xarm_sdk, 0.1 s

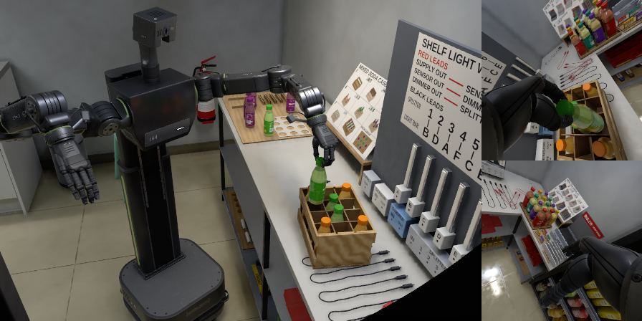R 500 -443 1251, 0 0 -100, 100 -1 0, 81, tips 13 -10 103, 18 89 104, 3 90 105, -11 90 102, -24 88 86. L 657 239 1115, 0 0 -100, -98 18 0, 23, tips 12 -21 104, 20 -57 105, 5 -56 105, -9 -36 47, -18 -35 43. Base. Camera 1337 -680 1806, -65 55 -52, 65 76 -1
right.set_servo_cartesian([499.9, -442.9, 1251.4, -179.9, -0.2, 89.6])
right.set_gripper_position(850)
right.move_thumb(12.6, -10.4, 103.3)
right.move_index(17.7, 89.0, 104.3)
right.move_middle(3.3, 89.6, 105.3)
right.move_ring(-10.5, 89.9, 102.2)
right.move_little(-23.6, 87.9, 85.8)
left.set_servo_cartesian([656.6, 239.2, 1114.5, 179.7, -0.1, -100.1])
left.set_gripper_position(246)
left.move_thumb(12.0, -20.6, 104.3)
left.move_index(19.9, -57.1, 105.0)
left.move_middle(5.0, -55.9, 105.3)
left.move_ring(-8.9, -36.2, 47.1)
left.move_little(-18.2, -34.6, 42.8)
base.move(0.0, 0.0, 0.0)

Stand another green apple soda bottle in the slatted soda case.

right.set_servo_cartesian([499.3, -442.9, 1251.6, -179.9, -0.1, 89.6])
right.move_thumb(12.5, -10.3, 103.3)
left.set_servo_cartesian([656.9, 239.0, 1095.2, 179.7, 0.0, -100.1])
left.set_gripper_position(89)
left.move_thumb(12.7, -34.3, 100.5)
left.move_index(19.2, -50.7, 104.2)
left.move_middle(4.6, -49.4, 103.0)
left.move_ring(-9.1, -36.4, 47.0)
left.move_little(-17.7, -34.2, 43.6)
